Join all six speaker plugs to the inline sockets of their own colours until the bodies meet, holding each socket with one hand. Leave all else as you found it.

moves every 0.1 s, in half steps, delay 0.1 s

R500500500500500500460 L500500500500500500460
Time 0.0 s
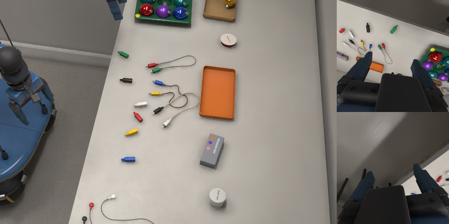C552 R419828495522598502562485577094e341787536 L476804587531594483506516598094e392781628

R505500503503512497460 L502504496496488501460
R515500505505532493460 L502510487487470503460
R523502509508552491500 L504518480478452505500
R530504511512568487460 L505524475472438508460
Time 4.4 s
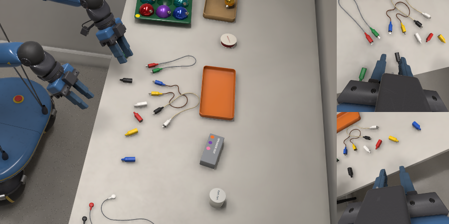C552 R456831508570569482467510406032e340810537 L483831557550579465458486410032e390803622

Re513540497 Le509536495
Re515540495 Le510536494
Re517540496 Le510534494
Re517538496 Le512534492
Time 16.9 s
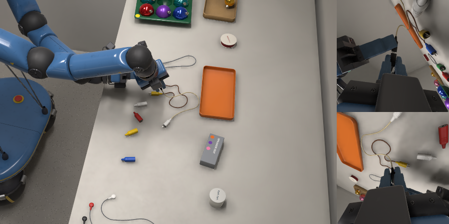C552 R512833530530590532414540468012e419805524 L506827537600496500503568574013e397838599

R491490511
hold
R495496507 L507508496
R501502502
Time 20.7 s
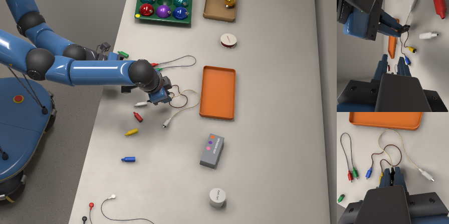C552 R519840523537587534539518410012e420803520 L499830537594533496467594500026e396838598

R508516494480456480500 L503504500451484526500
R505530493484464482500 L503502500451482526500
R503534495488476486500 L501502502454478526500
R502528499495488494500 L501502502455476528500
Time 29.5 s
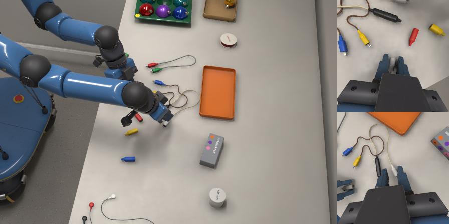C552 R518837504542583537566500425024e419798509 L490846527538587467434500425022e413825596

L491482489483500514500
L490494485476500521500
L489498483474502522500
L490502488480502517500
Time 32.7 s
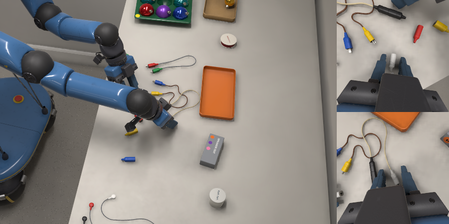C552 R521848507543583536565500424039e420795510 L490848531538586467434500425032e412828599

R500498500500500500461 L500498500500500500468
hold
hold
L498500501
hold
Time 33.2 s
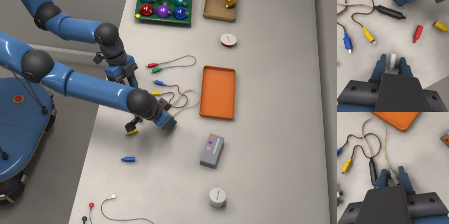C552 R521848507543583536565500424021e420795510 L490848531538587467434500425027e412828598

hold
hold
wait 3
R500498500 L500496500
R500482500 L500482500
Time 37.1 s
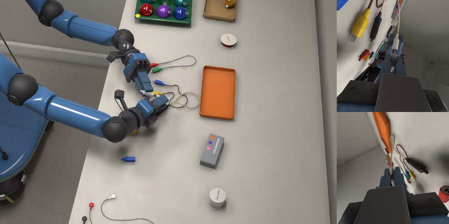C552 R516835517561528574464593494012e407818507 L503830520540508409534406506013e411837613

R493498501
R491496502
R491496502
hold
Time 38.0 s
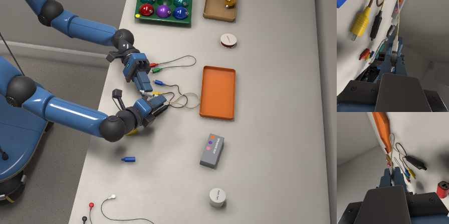C552 R514834517562528573464593495012e405821507 L502830520539508408534406506013e411837613

R485494505500498500500
R485492505
R484494506
R484494503
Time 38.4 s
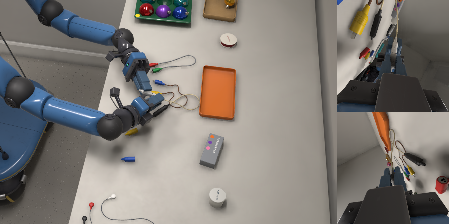C552 R512834517562529573464593494012e403824508 L501830520538508408534406506013e411837614

R485494505
hold
R495498504
R503500503
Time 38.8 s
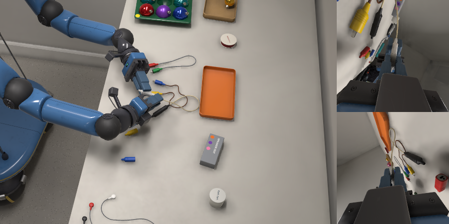C552 R512834518563529573464593494012e403824508 L501830520538508408534406506013e411837614

R508502501
R511502501
hold
hold
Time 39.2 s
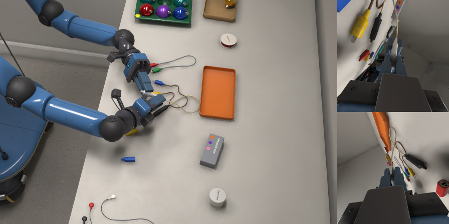C552 R513834518561528574464593494012e405821507 L503830520540508409534406506013e411837613

L497498500
hold
L497498500500500500513
hold
hold
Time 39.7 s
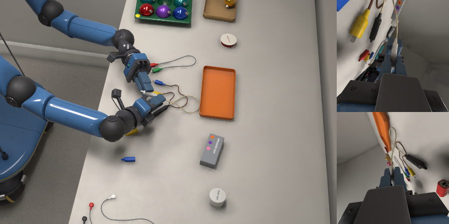C552 R513834518561528574464593494012e405821507 L503830520540508409534406506013e411837613

hold
hold
hold
hold
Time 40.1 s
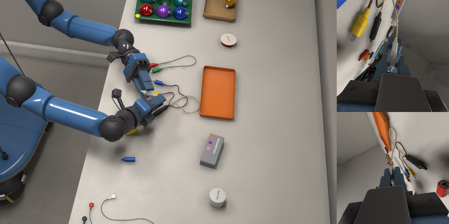C552 R514834518561528574464593494012e405821507 L503830520540508409534406506026e411837613

hold
L500500503
L495498515
L488496529502500499500
L486498539510500497500
R500498500497500500500 L487502540522498495500
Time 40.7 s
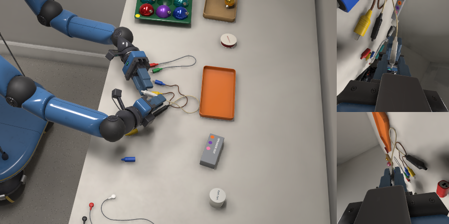C552 R514834518561528574464593494012e405821507 L501830523540509409533406506026e409839615

R500500497486496493500 L495504525532496491500
R503502495474490485500 L503508510539496490500
R503506492463486479500 L510506505542496491500
R503508492455482475500 L510508505542498491500
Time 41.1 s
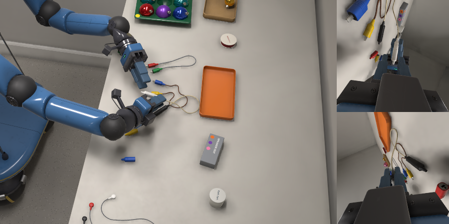C552 R514835517560534573472594479012e406819507 L500831529544530415527406481026e409839615

R505506490452480475500 L508506503540500492500
R505504490452478475500 L508506503540500492500
R505506490451476476500 L508506503542500491500
R505506490452474478500 L508506503543500492500
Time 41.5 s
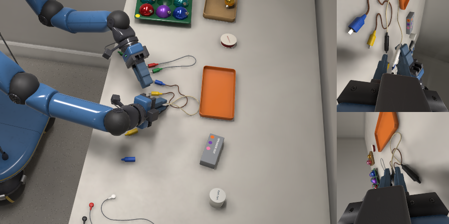C552 R515836515557546568493585448012e408816507 L502833530547549426521413456026e412835612

R502506490455472478500 L507506505542502493500
R502506490455470478500 L507506505542502493500
R504506489453468479500 L508506506543502495500
R504504489455466481500 L508504506543504495500
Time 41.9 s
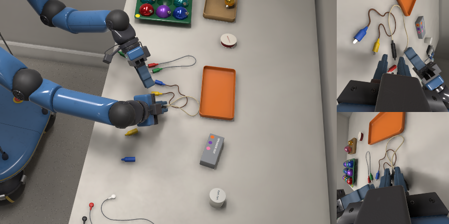C552 R516838513553560561520560423012e411812507 L504835531549567445516430430026e415829605

R502506490457464484500 L506504508543504495500
R505506490457464484500 L506504508541504496500
R505506490457462484500 L505502506543506498500
R502508490461460486500 L506502508543506498500
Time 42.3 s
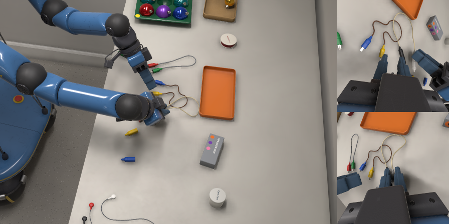C552 R517840510546573550553523418012e416804509 L506836533551581470510460409026e419818595

R502520490467466489500 L506500508541506499500
R501532492474474491500 L506500508540506500500
R502532496485484495500 L504500505534504500500
R502524499 L504500505527502501500
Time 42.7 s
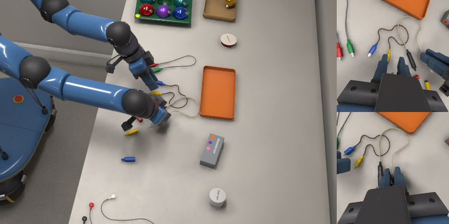C552 R517845508540581543572501431012e418799509 L508836534550586494506490401026e421807588

R500512500 L501498502516502500500
hold
hold
hold
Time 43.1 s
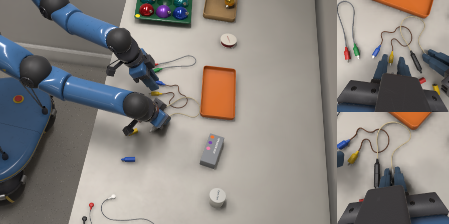C552 R517848508540581543573500431012e418799509 L508836534550586502505500400026e421803586

R500498500500500500512 L501502502498500501505
hold
hold
R498496501
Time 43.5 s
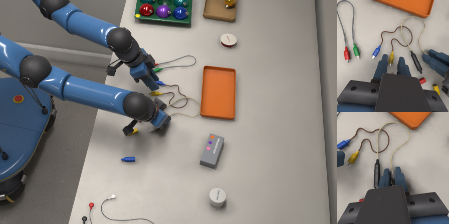C552 R518848508540581543573500431022e418799509 L508837535550587502505500400026e422803586

R495482497
R487468490500502500500
R469460479498506501500
R451462471497512505500
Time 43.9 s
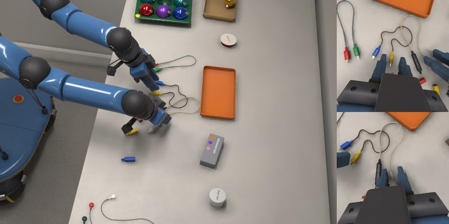C552 R516844507541581542572500431024e417802509 L508837535550587502505500400031e422803586

R438474464495518507500
R429488463495522507500
R424494463497524508500
R426494463498524507500
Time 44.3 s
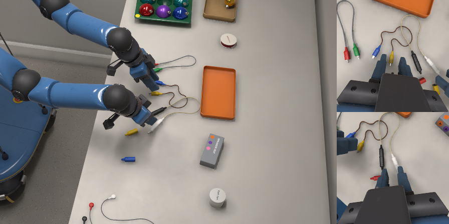C552 R503838500542584534563500422024e409816508 L508837535550587502505500400031e422803586

R439496468497520505500
R452496475497516505500
R474498488
R492500497500502500500
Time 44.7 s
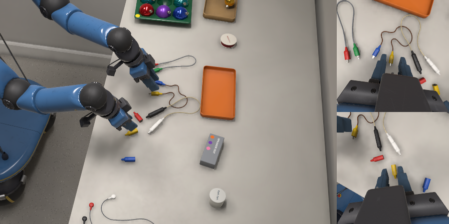C552 R489836493544586525550500413024e401825508 L508837535550587502505500400031e422803586

hold
hold
R504516502500500500508 L503516500
R510532505 L508532501
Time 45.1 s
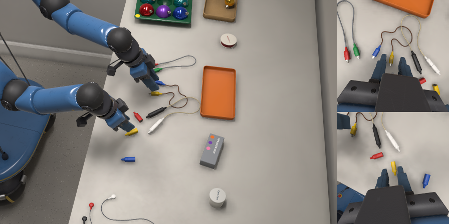C552 R489837492544586525549500413024e400827508 L508837535550587502505499400031e422803586

R511542507 L514542501
R511542507498500501500 L514540501
R510534505 L508532501
R505522503500500500500 L506522500
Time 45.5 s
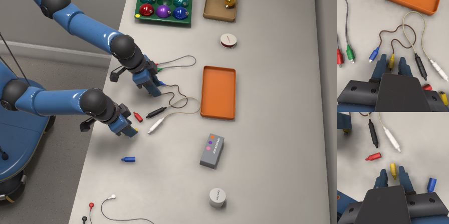C552 R491845493544587524549500413032e399828509 L511845535550587502505500400031e423802587

R501510502 L503510500500500500500
hold
hold
hold
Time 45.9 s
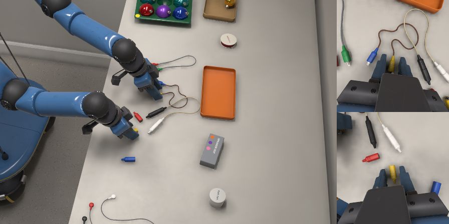C552 R492848494544587524549500413032e399829510 L512848535550587502505500400031e423801587

R500498500500500500468 L500500500500500500469
hold
hold
hold
hold
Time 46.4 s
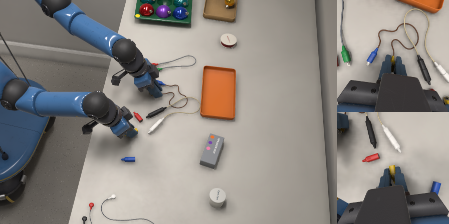C552 R492848494544587524549500413013e399829510 L512848535550587502505500400012e423801587

hold
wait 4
R498490501 L498492501
R500474503 L498482501
R504464505500488494500 L498470501
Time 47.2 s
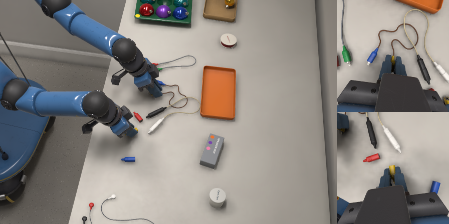C552 R492847494544587524549500413013e399828510 L512847535550587502505500400012e423802587

R511462509503470485500 L497456500
R516470513505460478500 L494452502
R517484514504456473500 L490458503
R517492514502454469500 L490472503
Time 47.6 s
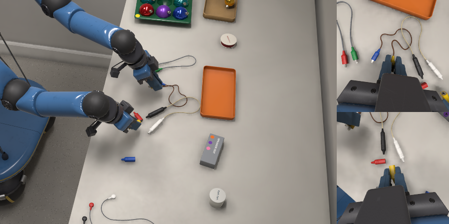C552 R494840496547580537567494426013e401825507 L511838535550587502505500400012e423801587

R517494517503456466500
R519494516501458465500
R517494514500460463500
R514494514501466465500
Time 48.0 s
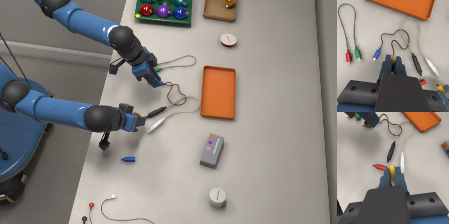C552 R498839500551567554584475453013e401823504 L510836535550587502505500400012e423802587

R512494511500474469500
R508496506500484479500
hold
hold
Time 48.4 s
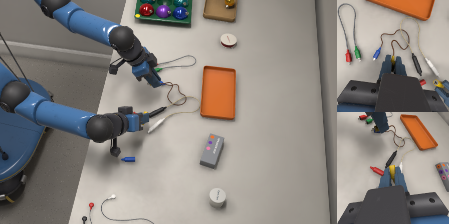C552 R501838501553556564585458467013e402822502 L510836535550587502505500400012e423802587

R500498500499500498500
hold
hold
R499498508512506511500 L503496500490498498500
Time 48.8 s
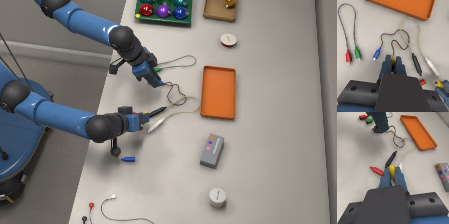C552 R501838501553556563584457467013e402822502 L510836535550587502505500400012e423802587

R499496517524512522500 L504496499480494496500
R498494523532518528500 L506496498473490496500
R498494525538522536500 L509494498465490496500
R499494527541522539500 L509494498462490496500
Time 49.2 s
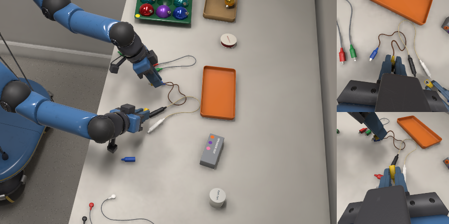C552 R501837506550552569585486449013e402822503 L511835535553584488511479403012e422809591

R499492527541520539500 L509494498463488497500
R499492527542518540500 L509492498462488498500
R498494525541518542500 L506494498462490498500
R496494527539518543500 L506492498462492498500
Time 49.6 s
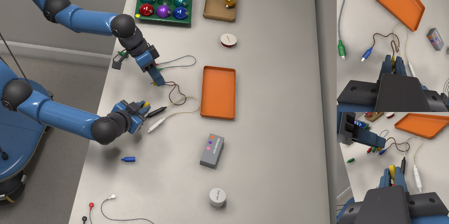C552 R501835511547544577576524440013e403821503 L513833534556578471518455412012e421815596

R498494528539518543500 L509490498463492500500
R499492527539516543500 L509492498462492501500
R498492525539514546500 L507492499462492501500
R498492525537512547500 L506490498463492503500
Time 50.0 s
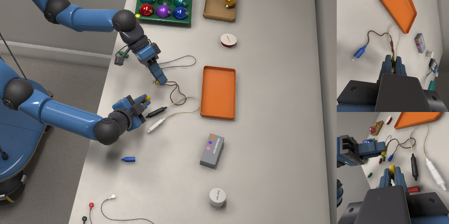C552 R500834518543534584549569447013e404821504 L515831534558566452524430433012e420824603

R499494527537512547500 L507490499461494504500
R499494527536510545500 L507490499461494504500
R498494525537508547500 L507490499461494504500
R499490524536508548500 L507490499461496504500
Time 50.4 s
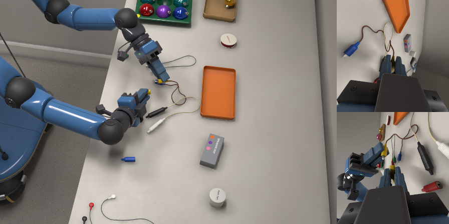C552 R500833523539526588520591465013e405820505 L516830533559553439529416454012e419827607

R498492525534508550500 L507490499460498505500
R498492525534506550500 L506490500461498507500
R498492525535504547500 L506488500464498507500
R500492521529502541500 L504492502468498506500
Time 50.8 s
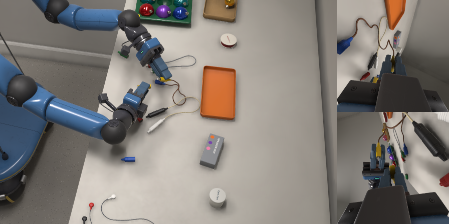C552 R500831529536516592481598491013e406820507 L518827533558536427534408481012e417831612

R500496516522500532500 L504494502475500505500
R499496508511500517500 L503496500486500502500
L500496500
hold
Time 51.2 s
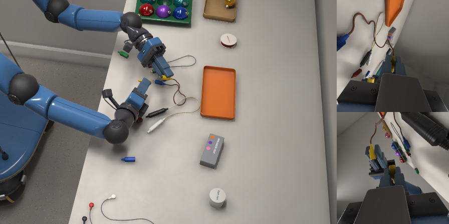C552 R500830531534510593463593504013e407819508 L519826534557526422537407496012e417833614

R499498498500500500500
hold
R500500500 L497504500
L488522502
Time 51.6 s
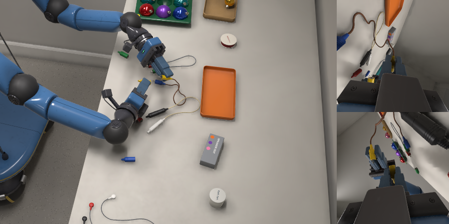C552 R500830531534510593463593504013e407819508 L518827534557526422537407496012e416833614

L479538503
L473540502
L474532501
L483516501
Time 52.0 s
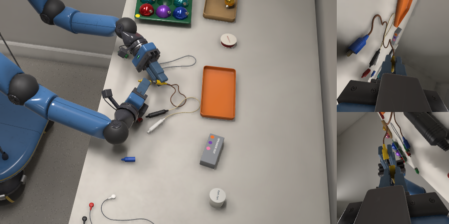C552 R500830531534510593463593504013e407819508 L514834534557526422537407496012e412837616

L492502499
L493498498501500502500
L494498500
L494496500
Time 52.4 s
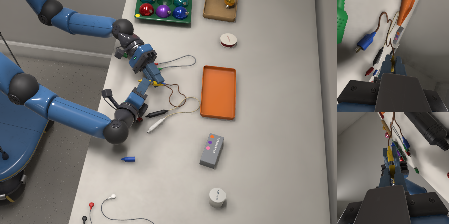C552 R500831531534510593463593504013e407819508 L512835534557527423537407496012e410839616

L493496498
L492496499
L492496499500502500500
L492496499
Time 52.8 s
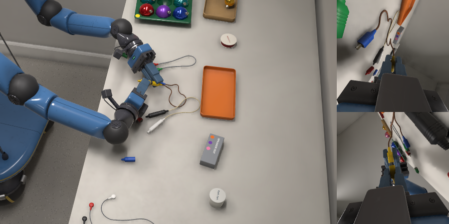C552 R500830531534509594463593504013e407819508 L511835534558527423537407495012e409839616

hold
R503500500
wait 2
L490496498
L487494498
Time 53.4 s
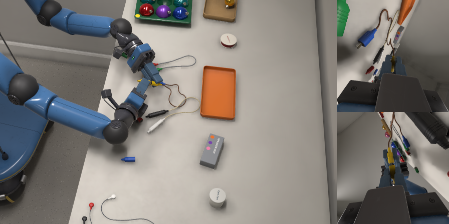C552 R499830531533509594463593504013e407819508 L511835534558527423537407495012e409839616

L483492496
L483492496
L482492494
L479490494
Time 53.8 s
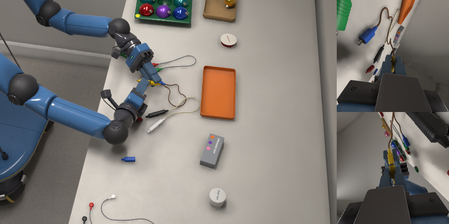C552 R499830531533509594463593504013e407819508 L509834534558527424537407495012e408840616

L483492496
hold
L492496497
L499500498
